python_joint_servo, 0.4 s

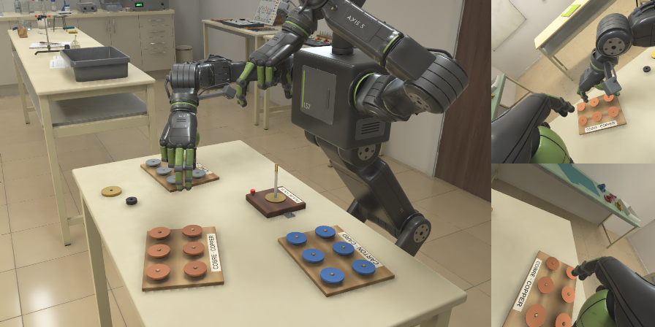R joints 93 -7 -78 51 86 -62 -2, 568 172 167, 1 2 -100, 51 86 2, 96, tips 15 -10 124, 23 102 125, 6 104 125, -10 40 67, -21 39 60. L joints 126 59 -81 115 94 -97 56, 407 232 341, 0 0 -100, -100 2 0, 96, tips 15 10 124, 23 -102 125, 6 -104 125, -10 -40 66, -22 -39 60. Torso joints 410. Base. Camera 907 1089 605, -43 -81 -39, -89 46 0
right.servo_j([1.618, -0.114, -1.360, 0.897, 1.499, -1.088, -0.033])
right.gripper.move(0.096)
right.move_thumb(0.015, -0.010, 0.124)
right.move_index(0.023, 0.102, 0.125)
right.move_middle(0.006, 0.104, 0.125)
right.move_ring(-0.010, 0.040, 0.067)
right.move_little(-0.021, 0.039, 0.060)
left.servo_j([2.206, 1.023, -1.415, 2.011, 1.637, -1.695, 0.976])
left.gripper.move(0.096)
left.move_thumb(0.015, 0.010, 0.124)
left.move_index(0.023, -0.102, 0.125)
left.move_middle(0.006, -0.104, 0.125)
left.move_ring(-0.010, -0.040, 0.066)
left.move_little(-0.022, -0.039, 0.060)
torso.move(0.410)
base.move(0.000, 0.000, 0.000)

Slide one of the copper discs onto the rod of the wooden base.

right.servo_j([1.545, -0.089, -1.516, 0.934, 1.527, -0.928, -0.019])
right.gripper.move(0.060)
right.move_thumb(0.015, 0.011, 0.124)
right.move_index(0.023, 0.086, 0.125)
right.move_middle(0.006, 0.083, 0.125)
left.servo_j([2.048, 1.321, -1.422, 2.115, 1.642, -1.469, 0.580])
left.gripper.move(0.060)
left.move_thumb(0.015, -0.011, 0.124)
left.move_index(0.023, -0.086, 0.125)
left.move_middle(0.006, -0.083, 0.125)
left.move_ring(-0.010, -0.040, 0.067)
left.move_little(-0.021, -0.039, 0.060)
torso.move(0.411)
